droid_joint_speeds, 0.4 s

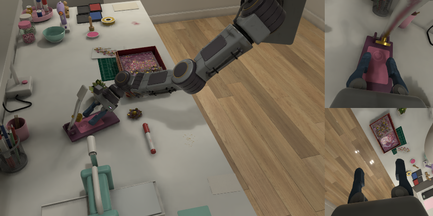R joints 164 26 56 100 69 -62 59, 333 -142 489, 11 19 -98, 96 22 15, 72. L joints 43 21 111 51 -21 62 82, 557 314 41, 60 60 -53, 71 -71 0, 35. Torso joints 574. Base. Camera 151 1044 775, 15 -74 -66, -98 -19 0

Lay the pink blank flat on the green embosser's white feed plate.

[0.00, 0.00, 0.00, 0.01, 0.00, 0.00, 0.00, 0.00, -0.08, 0.01, -0.07, 0.13, -0.10, 0.11, 0.01, 0.50, 0.000, 0.000, 0.000, 0.000]
